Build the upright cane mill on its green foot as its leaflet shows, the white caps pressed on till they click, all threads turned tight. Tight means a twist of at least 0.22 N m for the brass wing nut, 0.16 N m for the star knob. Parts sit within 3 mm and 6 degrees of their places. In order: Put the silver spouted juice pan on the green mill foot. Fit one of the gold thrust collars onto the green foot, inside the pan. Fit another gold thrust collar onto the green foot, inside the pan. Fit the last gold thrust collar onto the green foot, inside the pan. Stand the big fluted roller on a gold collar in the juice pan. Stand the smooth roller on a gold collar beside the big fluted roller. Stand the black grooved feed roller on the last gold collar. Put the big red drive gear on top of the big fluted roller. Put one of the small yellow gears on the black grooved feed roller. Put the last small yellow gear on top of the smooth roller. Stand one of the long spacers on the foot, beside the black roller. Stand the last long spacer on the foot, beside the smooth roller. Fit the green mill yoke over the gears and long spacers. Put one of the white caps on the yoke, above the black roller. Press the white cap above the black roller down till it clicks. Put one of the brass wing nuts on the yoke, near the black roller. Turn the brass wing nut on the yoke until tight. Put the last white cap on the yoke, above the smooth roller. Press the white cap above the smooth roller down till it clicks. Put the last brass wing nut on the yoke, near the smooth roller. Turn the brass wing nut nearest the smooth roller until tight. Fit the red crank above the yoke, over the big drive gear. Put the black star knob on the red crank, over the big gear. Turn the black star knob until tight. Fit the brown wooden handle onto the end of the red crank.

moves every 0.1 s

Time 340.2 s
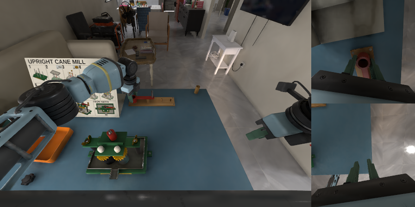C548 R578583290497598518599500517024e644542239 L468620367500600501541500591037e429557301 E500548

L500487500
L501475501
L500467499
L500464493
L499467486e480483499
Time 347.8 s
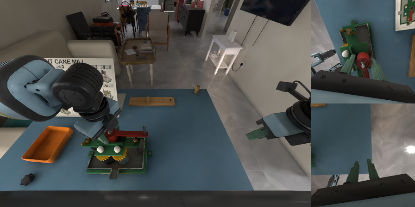C548 R578583289497598518599500517024e644542239 L462589294500600501543499590046e386541285 E500548

L500494500e501494500
L500487500e502489500
L500477500
L498470499500499500500
L490470496500496500500
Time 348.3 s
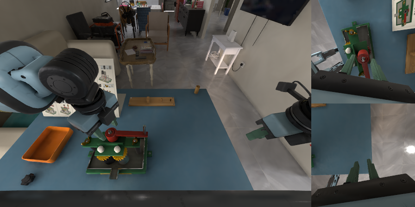C548 R578583289497598518599500517024e644542239 L461580294500600501543499591046e386536284 E500548

L479476493500493500500
L468483489500489500500
L460489486500486500503
L456492484499485500500
L456493484499485500500
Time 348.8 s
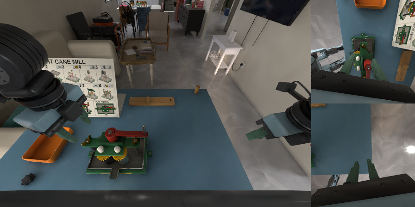C548 R578583289496598518599501517024e644542239 L444572287500600501522499597049e371533269 E500548

L456494485500485500500
L457496485500485500500
L458498485499486500500
L458500485499486500500
L460503486500486500500
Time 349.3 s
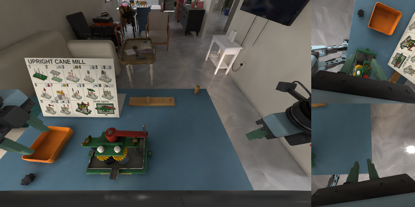C548 R578583289496598518599501517024e644542239 L420570279500600500495500600049e357537242 E500548

L463506487500486501500
L467516489500486501500
L471526490500486500500
L474533490500485500500
L475537491500485500500e501506463
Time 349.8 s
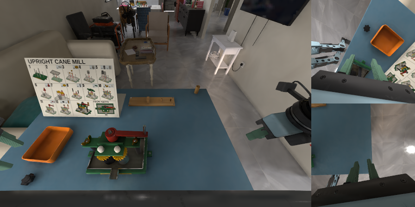C548 R578583289496598518599501517024e644542239 L403581273500600500467500595049e353541216 E500548

L476539491500485500500e503506466
L475539491500485501500e503504467
L475539491500485501500
L475539491500485500500
L476538491500485500500
